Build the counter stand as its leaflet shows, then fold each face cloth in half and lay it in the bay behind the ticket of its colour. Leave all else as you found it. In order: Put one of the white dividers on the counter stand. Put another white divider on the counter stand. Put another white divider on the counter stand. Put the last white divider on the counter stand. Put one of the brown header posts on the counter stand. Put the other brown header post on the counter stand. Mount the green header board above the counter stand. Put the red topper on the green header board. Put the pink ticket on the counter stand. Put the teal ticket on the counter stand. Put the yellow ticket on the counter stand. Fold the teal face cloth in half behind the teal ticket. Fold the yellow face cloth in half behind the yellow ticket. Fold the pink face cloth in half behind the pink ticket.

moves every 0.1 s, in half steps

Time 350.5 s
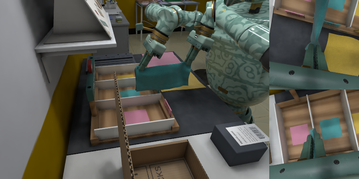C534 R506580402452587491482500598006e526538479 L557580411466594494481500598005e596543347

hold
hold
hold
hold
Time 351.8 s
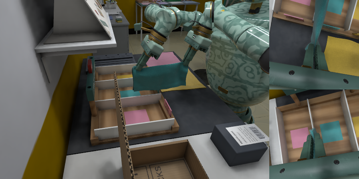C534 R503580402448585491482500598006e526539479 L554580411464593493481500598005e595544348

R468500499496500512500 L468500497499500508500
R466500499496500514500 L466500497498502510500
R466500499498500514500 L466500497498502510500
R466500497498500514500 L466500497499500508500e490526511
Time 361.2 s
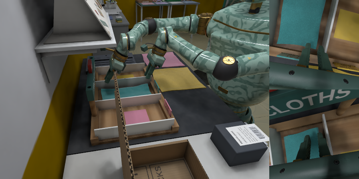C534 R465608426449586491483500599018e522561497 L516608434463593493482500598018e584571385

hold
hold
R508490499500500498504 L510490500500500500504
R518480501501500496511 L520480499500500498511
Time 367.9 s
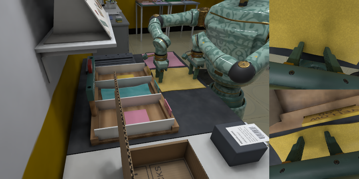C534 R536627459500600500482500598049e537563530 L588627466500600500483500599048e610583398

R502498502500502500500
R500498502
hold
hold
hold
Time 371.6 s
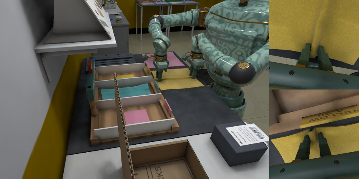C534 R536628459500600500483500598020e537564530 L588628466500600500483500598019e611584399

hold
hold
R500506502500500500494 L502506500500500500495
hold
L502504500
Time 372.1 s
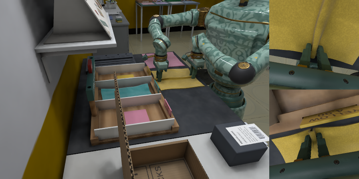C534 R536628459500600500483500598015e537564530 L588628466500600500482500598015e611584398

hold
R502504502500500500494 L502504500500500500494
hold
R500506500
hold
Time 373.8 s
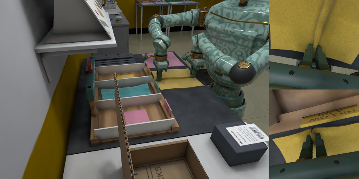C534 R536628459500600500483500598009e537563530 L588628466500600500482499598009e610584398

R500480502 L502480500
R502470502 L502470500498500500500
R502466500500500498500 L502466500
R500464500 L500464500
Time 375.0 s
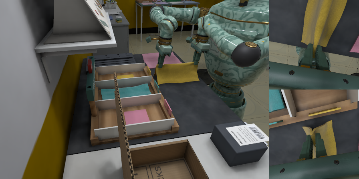C534 R535605458487599498482500598009e537549532 L587605465492600499483500599009e606563397

R498464498498500510500 L496462497497500508500
R497462495498500512500 L496462497497500508500
R495460495498500514500 L494462497499500508500e500474498
R493460495498500514500 L493460495498498510500e503476496
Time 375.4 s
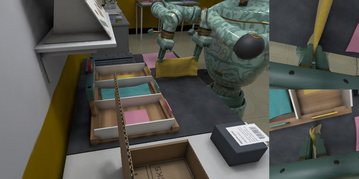C534 R534597457478598496482500598009e538543531 L586596465486599497483500599009e606555397

R489462492498500514500 L491462493498500510500
R489462492496500514500 L489462492499500508500
R487464492496500514500 L487466492499500508500
R485466492498500514500 L485468494498500510500
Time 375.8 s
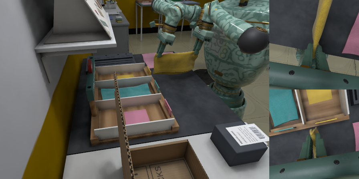C534 R531588455469595494482500598009e539538531 L583588463479598496483500599009e607549396

R483470489498500514500 L483472493498500510500
R479474489498500514500 L481474491499500508500
R476476488498500514500 L476476488499500508500e502496498
R472480486498500514500 L472478488497500510500e500500498
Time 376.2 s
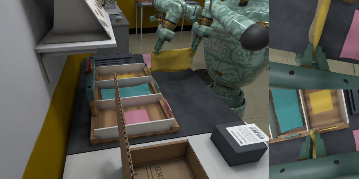C534 R526583453459591493482500598009e540535529 L578582461473596495483500599009e608546395

R470482485496500514500 L470482487497500510500
R470484485496500514500 L470486487499500508500
R476488488498500510500 L475490490499500506500
R483494491499500506500 L485492494499498506500
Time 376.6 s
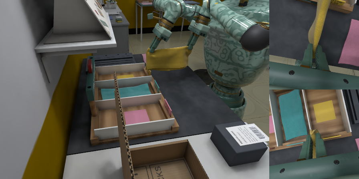C534 R520580450452587492483500598009e540535527 L571580458468594494483501599009e608547395

R490496497499500504500 L492496497
hold
hold
hold
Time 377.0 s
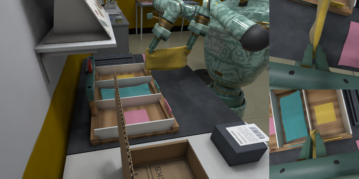C534 R520580450451587491483500598009e540535526 L571580458467594493482501598009e608547395

hold
hold
L504498503
hold
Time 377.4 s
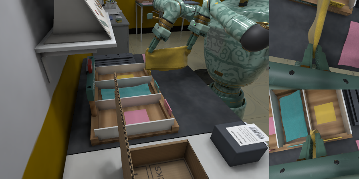C534 R520580450451587491483500598009e540535526 L571580458467594493482501598009e608547395

hold
hold
hold
hold
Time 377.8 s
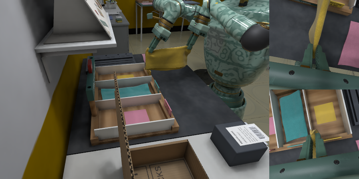C534 R520580450451587491483500598009e540535526 L571580458467594493482501598009e608546395

hold
hold
hold
hold
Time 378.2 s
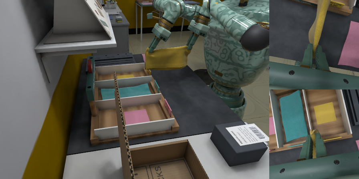C534 R520580450451587491483500598009e540535526 L571580458467594493482501598009e608546395

hold
hold
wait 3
B501499500
B504497500
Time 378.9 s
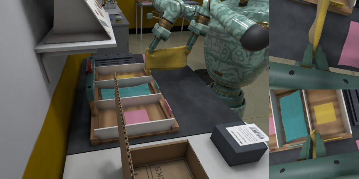C534 R520580450451587491483500598009e540535526 L571580458467594493482501598009e608546395

B508495500
B512494500
L500500500 B515492500
B516491500
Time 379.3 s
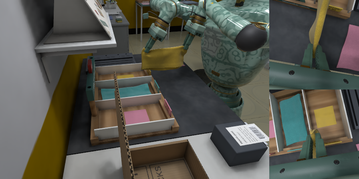C534 R514580449451587491483500598009e534535526 L565580458467594493482501598009e602546395

B517490501
B519490501
B519490500
B517490500
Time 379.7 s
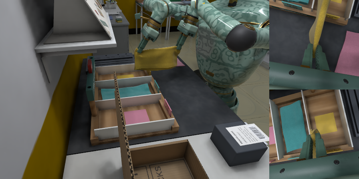C534 R505580449451587491482500598009e525535526 L556580457467594493482501598009e593547394

B516491500
B514493500
B510495500
B507496500
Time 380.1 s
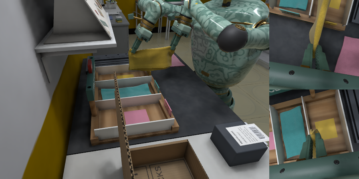C534 R498580449451587491482500598009e519535526 L549580457467594493482501598009e587547394

hold
hold
hold
hold
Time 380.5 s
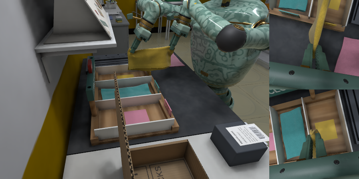C534 R497580449451587491482500598009e517535526 L548580457467594493482501598009e586546394

hold
hold
R502498500
hold
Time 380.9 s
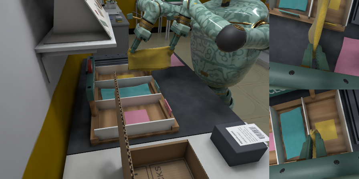C534 R497580449451587491482500598009e518535526 L548580457467594493482501598009e586547394

hold
hold
hold
hold
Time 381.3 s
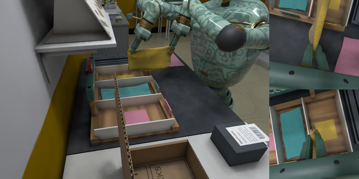C534 R497580449451587491482500598009e518535526 L548580457467594493482501598009e586546394

hold
hold
R494498499500500502500 L496498499500500502500
R488498498499500506500 L488498498
R480500497499500508500 L480500497499500504500
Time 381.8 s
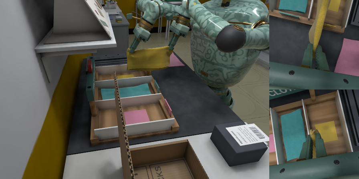C534 R495580449449586491482500598009e517535526 L546580457466594493482501598009e586547394

R472500496498500510500 L474500496499500506500
R468500495496500512500 L470498495499500506500
R468500495496500512500 L468498497499500508500
R466500497498500512500 L466500497499500508500e493526507
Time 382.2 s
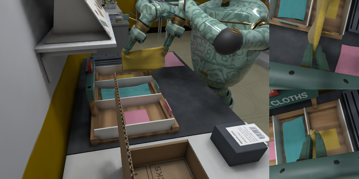C534 R488580448443581490482500598009e517537525 L539580456461592492482501598009e585550395

R466502495498500514500 L466502495499500508500
R468502495498500514500 L468502495499500508500
R468502495498500512500 L468500497499500508500
R468502495496500512500 L468500497499500508500
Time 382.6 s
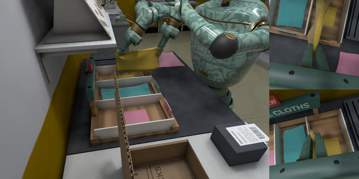C534 R481581446436576489483500598009e516540525 L531580455457590492482501598008e583555397

R466502495496500512500 L468502495499500508500
R466504497498500510500 L468502495501500506500
R468504497499500508500 L468504497501500506500e494530513
R468504497 L468504497499500506500
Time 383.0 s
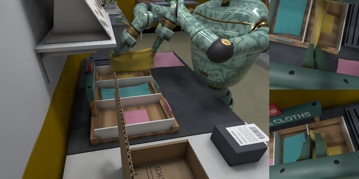C534 R473582445431572488483500598009e516543524 L524582454453588492482500598005e582560400

R466506495499500506500 L468506497497500506490
R468508495499500506500 L468508497499500506500
R470508495497500506500 L468508497499502506500
R474510496497498506500 L472508498499502506500
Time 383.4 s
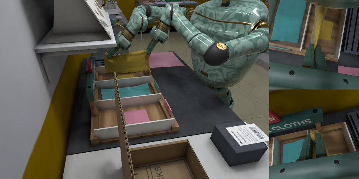C534 R466584445429569488483500599009e515546523 L516584453450586491483500599005e581565403

R476512496 L476512496
R479516495500500500500 L481518495
R483522493501500496500 L484524496500500498500
R485526494501500494500 L488528496501500496500
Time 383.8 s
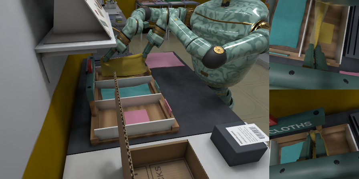C534 R462589443430570488482500598009e515549521 L512589451450586491483500598005e581569404

R488526496501500494500 L490528497501500496500e501526508
R497526491501500494500 L495526493501500496500
R502524488501500496500 L502524488501500496500
R504516488500500498500 L506518489501500496500
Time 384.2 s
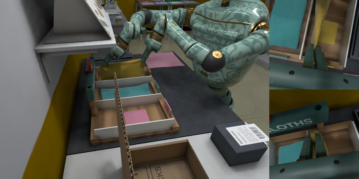C534 R461595441433573488483500598009e516552518 L511594449453588491483501598005e581573405

R503510490500500498500 L505512491
R503504496
hold
hold
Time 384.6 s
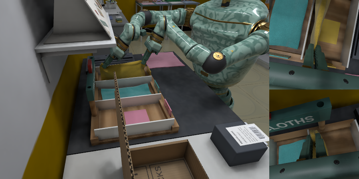C534 R461596440434574488482500598009e516553517 L511596448454588491483501598005e582574404

hold
hold
hold
R500498500
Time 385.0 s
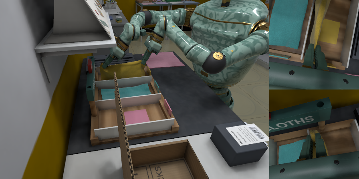C534 R461596440434574488482500598009e516553517 L511596448454588491483501598005e582574404

R500498498 L500498500
hold
L502498500
hold
